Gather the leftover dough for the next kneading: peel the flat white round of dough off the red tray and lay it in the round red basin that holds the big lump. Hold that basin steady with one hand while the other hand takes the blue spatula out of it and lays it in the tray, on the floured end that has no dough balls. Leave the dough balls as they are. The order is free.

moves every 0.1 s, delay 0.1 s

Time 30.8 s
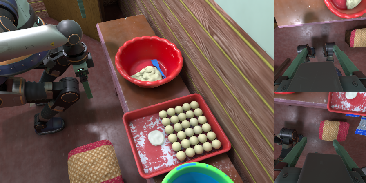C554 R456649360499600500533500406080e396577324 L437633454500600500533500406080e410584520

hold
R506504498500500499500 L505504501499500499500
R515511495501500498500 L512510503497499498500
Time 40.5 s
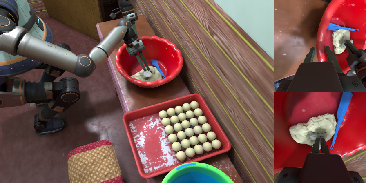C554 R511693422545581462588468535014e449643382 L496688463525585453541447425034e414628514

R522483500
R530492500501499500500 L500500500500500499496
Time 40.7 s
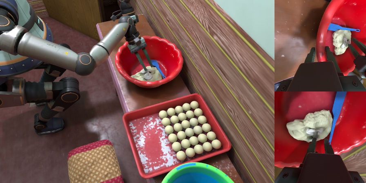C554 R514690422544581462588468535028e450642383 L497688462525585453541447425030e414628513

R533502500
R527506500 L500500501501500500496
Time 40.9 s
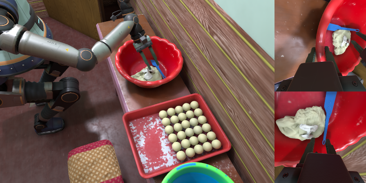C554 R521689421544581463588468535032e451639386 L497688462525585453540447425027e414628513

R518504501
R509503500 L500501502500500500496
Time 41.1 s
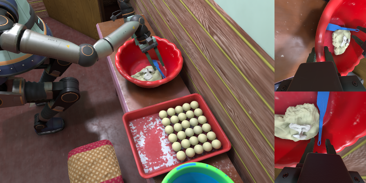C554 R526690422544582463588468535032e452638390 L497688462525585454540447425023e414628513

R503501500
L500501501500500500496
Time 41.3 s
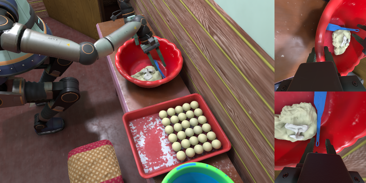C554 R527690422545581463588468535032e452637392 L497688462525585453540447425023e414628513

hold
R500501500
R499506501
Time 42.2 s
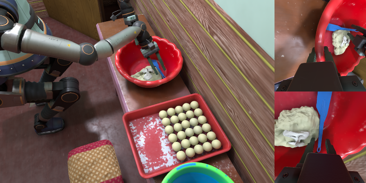C554 R528698421545581462587467536032e451640394 L497688462525585453540447425022e414628513

R502504498
hold
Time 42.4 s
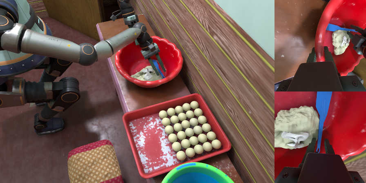C554 R528699421546581463587467536021e450640394 L497688462525585453540447425022e414628513

R501501500
hold
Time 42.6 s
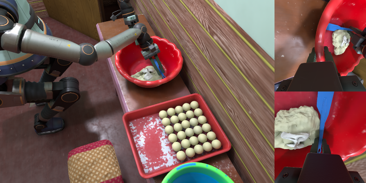C554 R529699420546581463587467536010e450640394 L497688462525585453540447425022e414628513

hold
R500492500500500501500
R500483499501500501500
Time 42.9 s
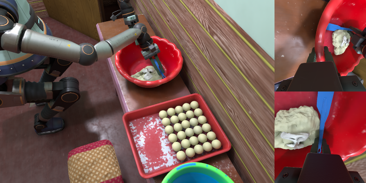C554 R529699420545581463587467536010e451640394 L497688462525585453540447425022e414628513

R501476499504500503500e506486490
R501475497507501506500
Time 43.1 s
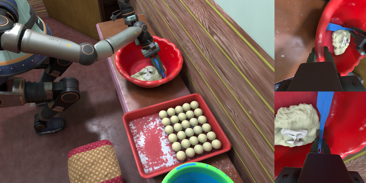C554 R529695420545582464588468536010e452637391 L497688462525585453540447425022e414628513

R500474496509501509500
R500475496511501511500
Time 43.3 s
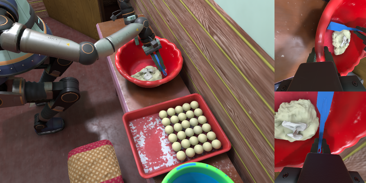C554 R529689420540586468590471533010e453634390 L497688462525585453540447425022e414628513

R501475495511501511500
R500478496510501510500
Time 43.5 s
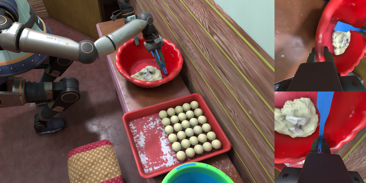C554 R529683419532592476592476530010e454630389 L497688462525585453540447425022e414628513

R500484497507501507500
R500489499505501505500
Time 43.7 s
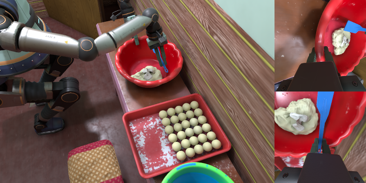C554 R529680418527594480594480528010e455628389 L497688462525585453540447425022e414628513

R500495500
hold
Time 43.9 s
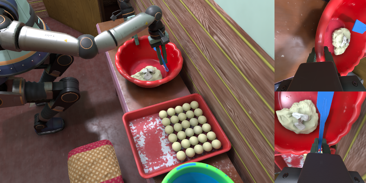C554 R529677418522596485595483527010e455625390 L497688462525585453540447425022e414628513

R500500500
hold
R500500498
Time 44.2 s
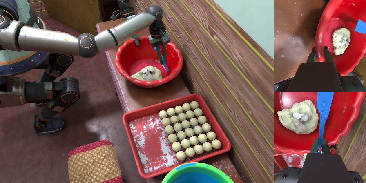C554 R529677418522596484595483527010e455625389 L497688462525585453540447425022e414628513

R498500489
R497500477
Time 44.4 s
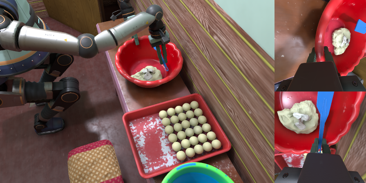C554 R529676417522596484595483527010e455626387 L497688462525585453540447425022e414628513

R495499464500501500500
R493498455500502500500
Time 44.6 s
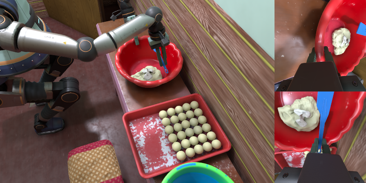C554 R528676411522596484595482527010e454628380 L497688462525585453540447425022e414628513

R492498450499502500500
R491499449
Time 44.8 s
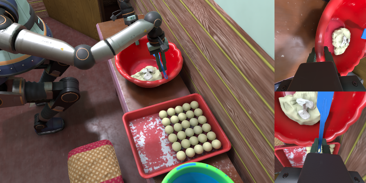C554 R527676400522596484595482525010e452629371 L497688462525585453540447425022e414628513

R491499448499501500500
R492499447499502500500
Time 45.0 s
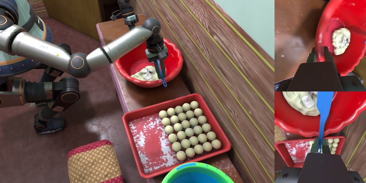C554 R525676392522596483595482525010e451629367 L497688462525585453540447425022e414628513

R492500449499502500500
R491501448499502500500
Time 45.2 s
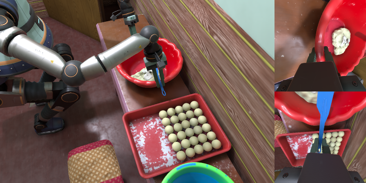C554 R524675380522596482595482524010e448629359 L497688462525585453540447425022e414628513

R491503448499502501500
R492505449
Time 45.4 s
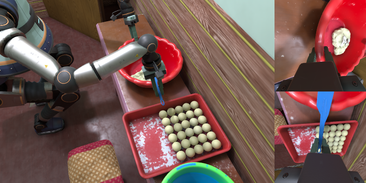C554 R522675369522596481596482522010e444629352 L497688462525585453540447425022e414628513

R492509448499502500500
R492514451
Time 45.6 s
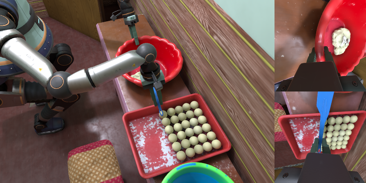C554 R520676357521596480596483521010e441628346 L497688462525585453540447426022e414628513

R493519452499501500500
R493523455499501500500
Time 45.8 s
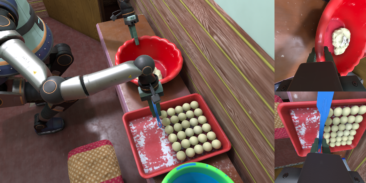C554 R519679346521596480596483520010e437628341 L497688462525585453540447426022e414628513

R494527459499501499500
R495531464499501499500
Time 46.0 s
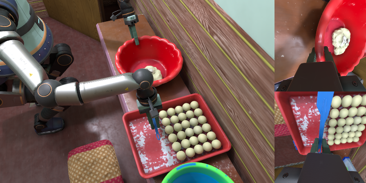C554 R517684336521595479597483520010e434628338 L497688462525585453540447426022e414628513

R496535474
R498537484e500507503
